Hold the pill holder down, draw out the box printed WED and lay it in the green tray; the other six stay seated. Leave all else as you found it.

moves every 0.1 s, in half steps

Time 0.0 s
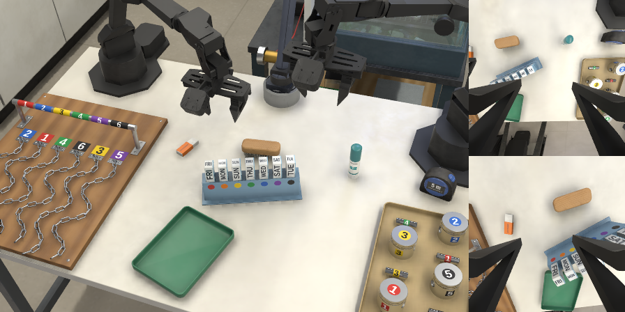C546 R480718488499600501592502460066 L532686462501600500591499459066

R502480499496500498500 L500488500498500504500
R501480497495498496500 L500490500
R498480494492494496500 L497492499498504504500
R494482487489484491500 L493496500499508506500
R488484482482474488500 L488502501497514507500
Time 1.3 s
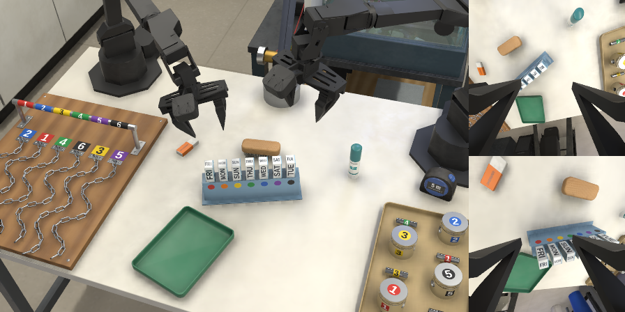C546 R473721479521596484598481510066 L523694462494600498574503433066

R478470474473464478500 L465530502496530508500
R476472473473464478500 L467528501497530507500
R479474473473464478500 L467528501497530507500
R481474472473464478500 L469526504497530507500
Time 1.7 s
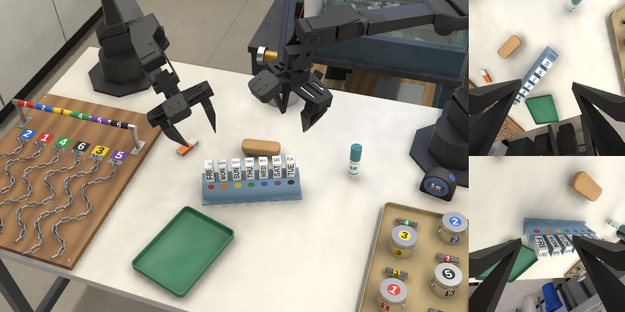C546 R468722474536591478589474538066 L517700462491600497559504420066

R482474474473464478500 L468528507496530508500
R481474472474464479500 L467528505496530508500
R481476472474464479500 L467528505496530508500
R480478470474464479500 L469526504497530507500
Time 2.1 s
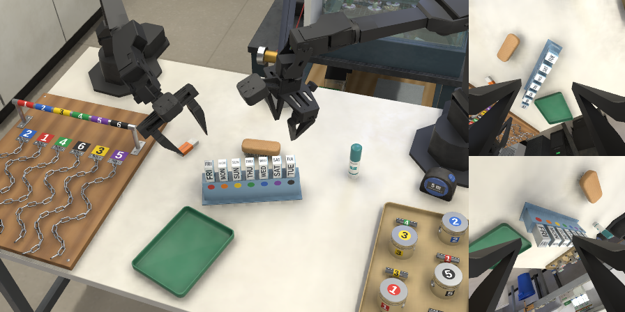C546 R466721471549584477576472559066 L513704462488599497546503411066

R482488471476464480500 L467526505497530507500
R484500472479464480500 L467526505498530508500
R485504474480464482500 L465528505497530509500
R486500473479464480500 L462528504497530509500
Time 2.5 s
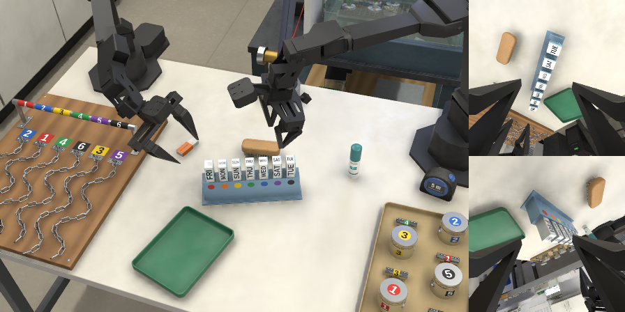C546 R463723467561577480557475578066 L508710462484599498530503405066

R488498472478464479500 L465528505497530507500
R491500470476462480500 L467528505497530507500
R495504472476462480500 L471524503498528508500
R499508474478462481500 L472520502498524508500
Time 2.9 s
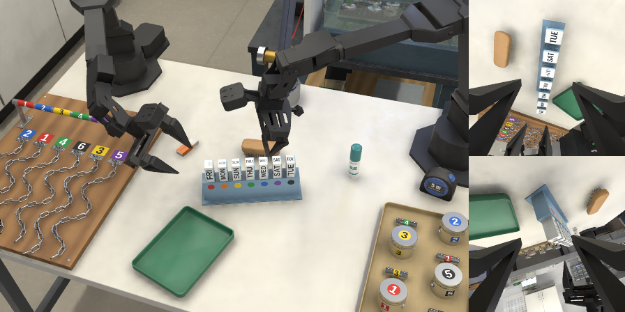C546 R461727463573567488532481593066 L503716463481598500511502401066

R504510478478462481500 L479518502499518506500
R509510482478462481500 L486512500499512506500
R513510487476462480500
R515508490478462481500
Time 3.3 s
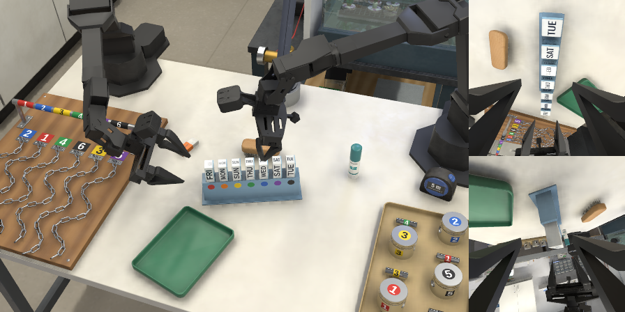C546 R462731462580560497512489599066 L501718463479598500504501400066

R514504493480468485500
R513498494484476487500
R508492494489486491500
hold
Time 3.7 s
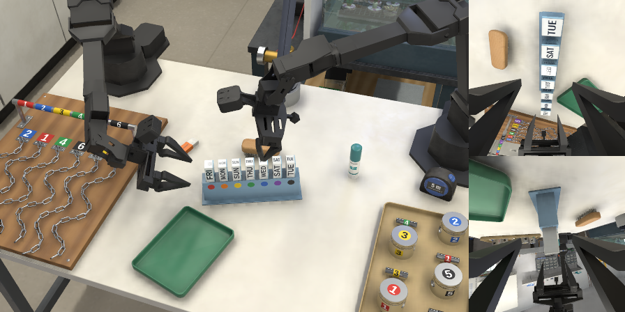C546 R463734462583555506495497600066 L501719463479598500504501400066

hold
hold
R509490492493500497500 L501506497
R517498493493498500500 L502518496498500501500
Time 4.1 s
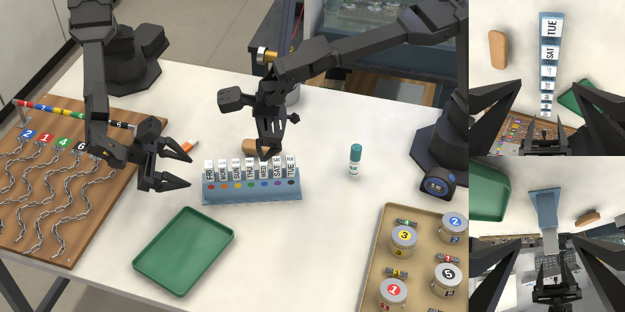C546 R464735462584554506494497600066 L501719463479598500504501400066

R531512496489498502500 L501534494
R546524500489498505500 L500544493497500499500
R554532504487496506500 L498552494496500501500
R556536510488496508500 L499552496496500501500
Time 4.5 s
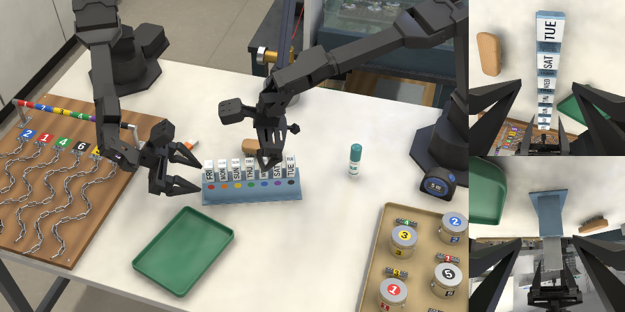C546 R470740462582557505493502600066 L501727462480598499504500400066

R556536508 L499546498
R557534505493498505500 L498536501
R550528502497500502500 L497520502
R542518498
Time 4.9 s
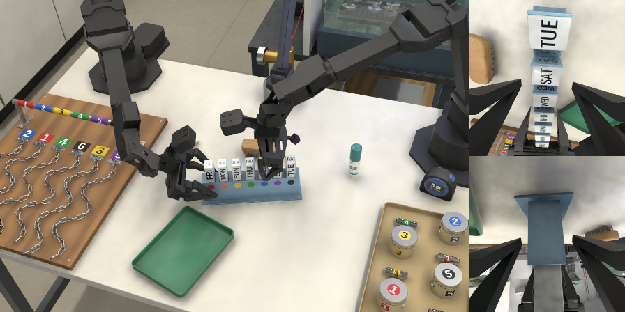C546 R478747464580560505492503600066 L502734462481598499504499400066

R530502494
hold
R509484489495502496460 L497494502499500503460
R507482488496502498460 L497494502499500503460
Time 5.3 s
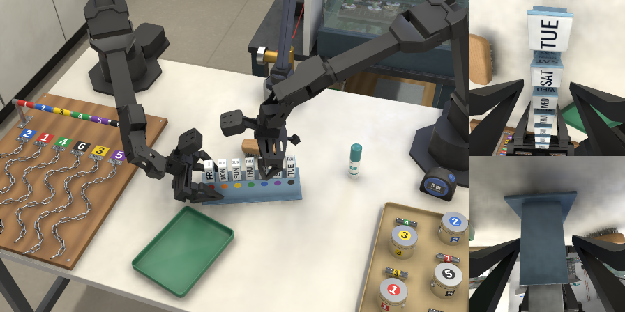C546 R480749464580560505492503600065 L502734462481598499504499400060

R505482489496502498460 L497494502499500503460
R505484489496500498460 L496494501499500503460
R505484489496500498460 L496492501499500503460
R505484489496500498462 L496492501499500503467
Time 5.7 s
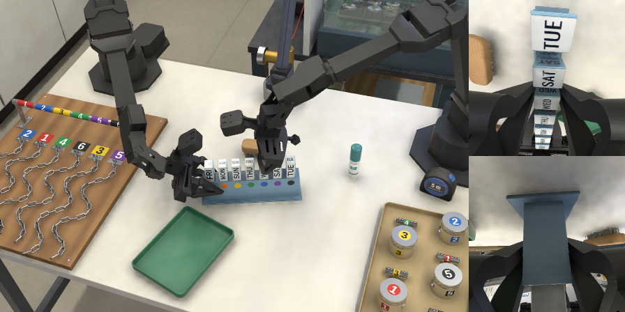C546 R480749464580560504492503600032 L502734462481598499504499400025

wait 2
R502494492496500501500
R496514491496500505500
R494522492496500508500 L496486501
R494524492 L496476501
R493524493 L496462501499502506500
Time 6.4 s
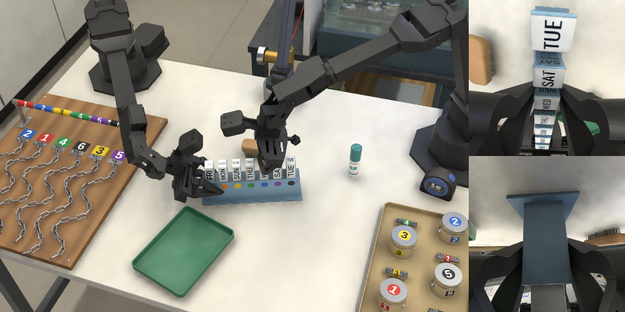C546 R480749464579561504492504600031 L502734462481598498504499400024

L493444505500502507500
L491426504500502510500
L489410505
L490398507
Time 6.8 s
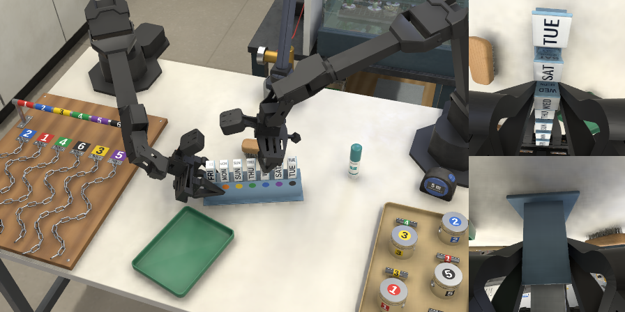C546 R481749464579561504492504600031 L502732461483598499504500400024

L490388507
L491382508
L491376508
L491378508
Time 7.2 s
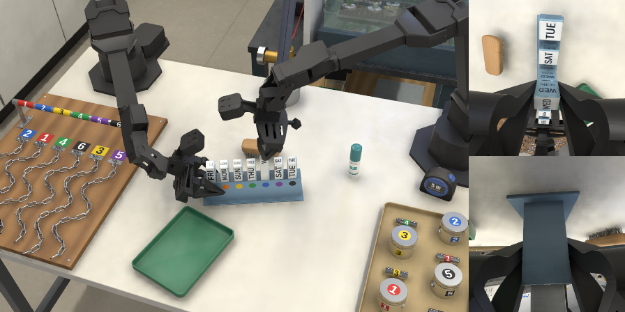C546 R481749463579561504492504600031 L502721462482598499504500400024

L494378509
L495382506
L495396503
L497416502
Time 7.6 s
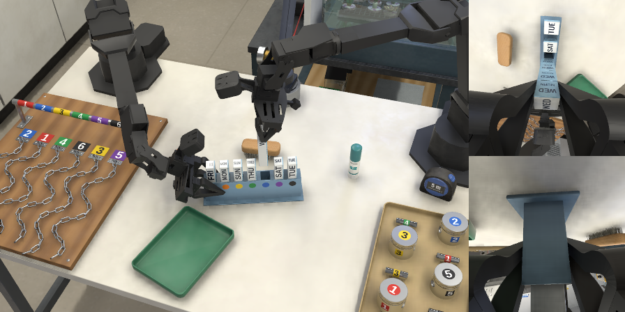C546 R481749463579561504492504600031 L501708462481598499503500400024

L498438501
hold
hold
hold
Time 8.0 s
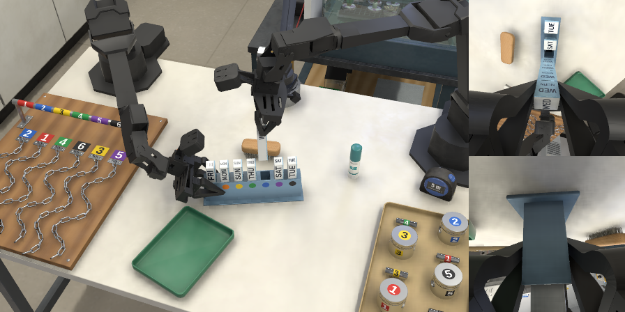C546 R481749463579561504492504600031 L501705462481598499503500400024

R494504495497500502535 L498460487
R498488494498500497500 L494458470498498511500
R499482496 L480464439497498517500
R501470494 L460476413497494524500
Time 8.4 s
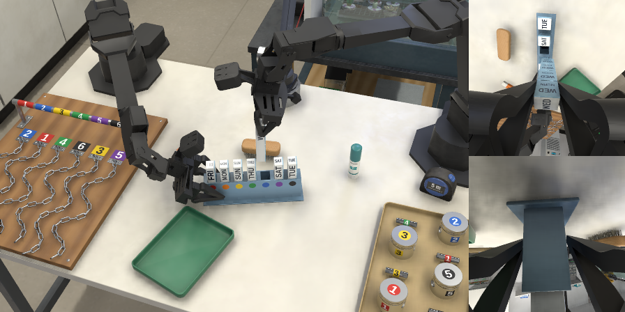C546 R481750464579561504492503600055 L500702457478597499503499400024

R490466492497500495500 L433500403497494534500
R476456490 L413516405495492542500
R452436489 L399526412494492548500
R430414490 L390528418493490551500
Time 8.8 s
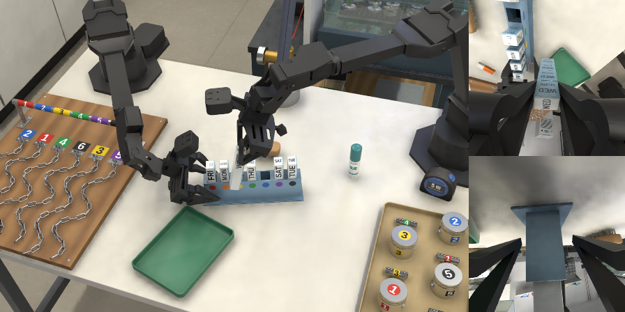C546 R478749464579560506492502600066 L490707444462592496507498400024

R418392490 L384532419495490552500
R417382492 L383534420495490552500
R421382494 L384538422493490553500
R429384495 L388544429493490551500
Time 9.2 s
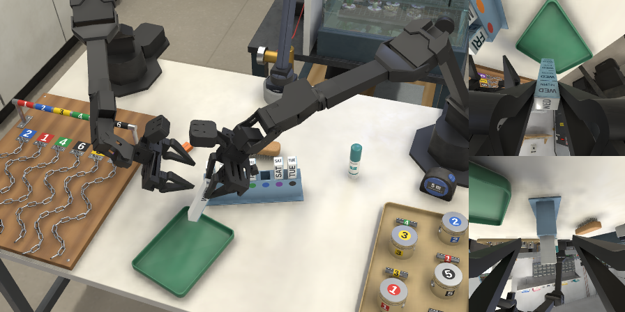C546 R465737463580560505492502600066 L472716431440579491512498401024

R443398495 L400550435493490551500
R458412492 L417556446494492548500
R477428491 L446544460495492539500
L472532473499492530500
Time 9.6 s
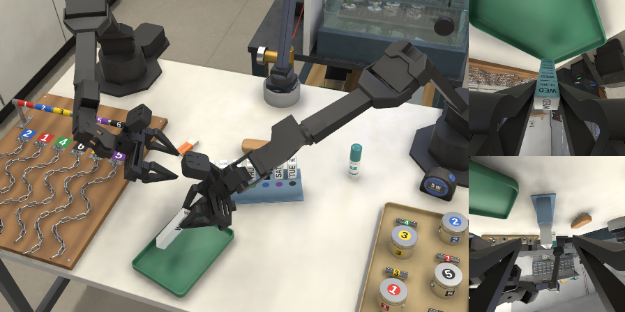C546 R457729463580560506492500600066 L458729423422561486516497401024

L490516485
hold
hold
hold
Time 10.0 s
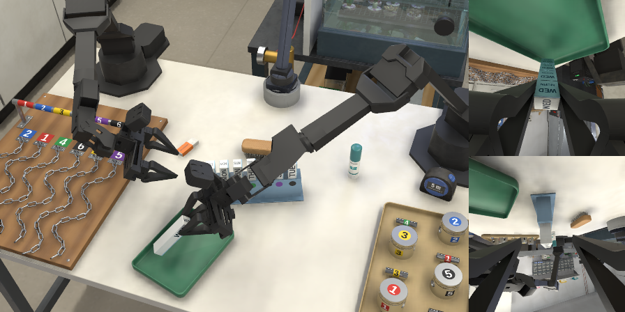C546 R457729463580560506492501600066 L457732422420557485518499402024

L496496498501496504508
L496508501
L495522503501496497500
L497532509503498491500
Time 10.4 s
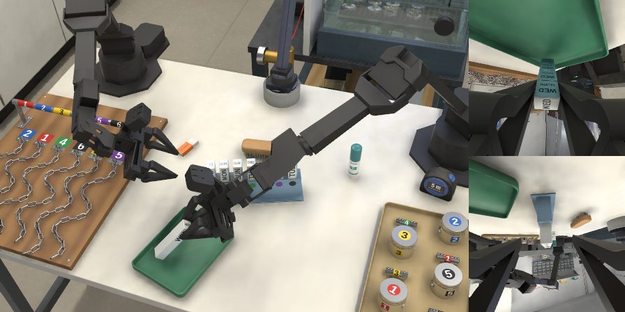C546 R457729463580560506492501600066 L457736421421559484520500402024

L505536511503500486500
L512530511500502483500
L518536509501502480500
L520542508501502477500
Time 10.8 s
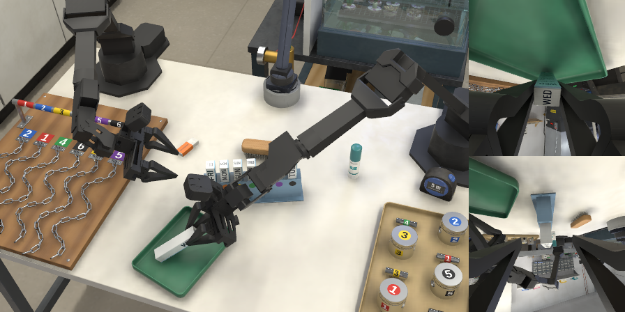C546 R457728463580560506492501600066 L460743423427567485521501402025

R500456493 L517544508503502479500
L511538505501502480500
L503528505500502486500
L499518503499502488500
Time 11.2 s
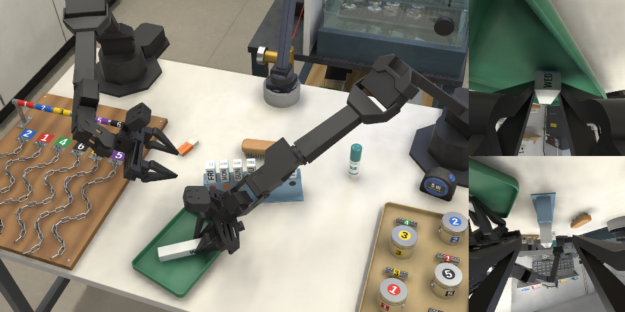C546 R457728463580560506492501600066 L463751423435575487521501402025

L497504502
hold
hold
L497492502
L498484504500502500518
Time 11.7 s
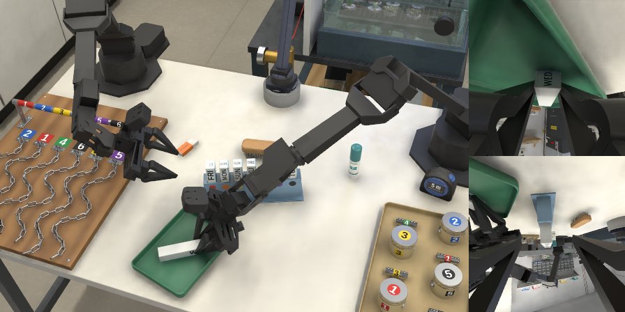C546 R457728463580560506492501600066 L463752423437577487521500402025

hold
L498484504
hold
L496480508498504501500
L494468509
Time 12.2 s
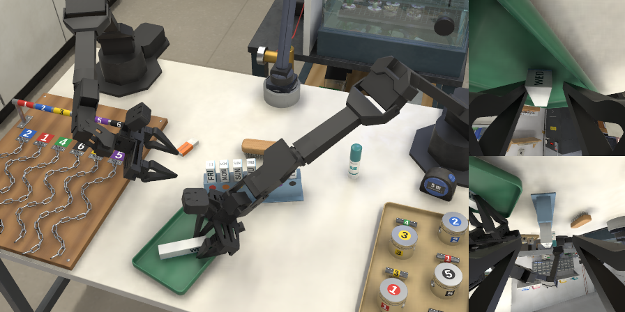C546 R457728463580560506492501600066 L463752423438577487521500402042

L494448509
L498412508
L501372509498502504512
L503332508
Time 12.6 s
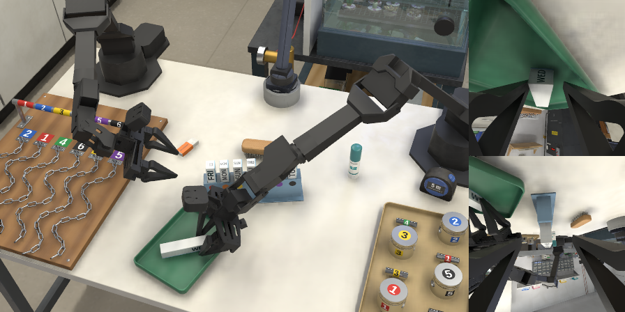C546 R457728463580560506492501600066 L465750424441580489520501402046

L506314505493500512520
L507334503
L504364502
L501398502
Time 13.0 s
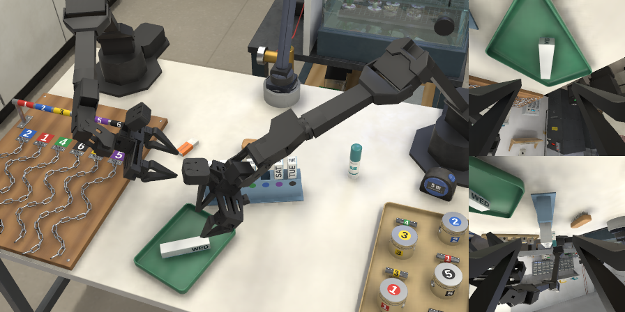C546 R457728463580560506492501600066 L467732425441580488520501402066

hold
L494432499
hold
hold
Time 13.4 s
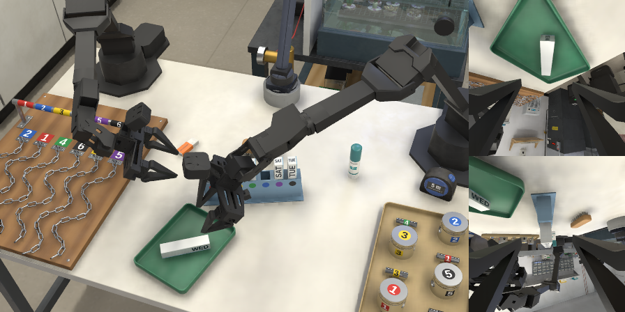C546 R457728463580560506492501600066 L468730426441580489520501402066

hold
hold
hold
hold
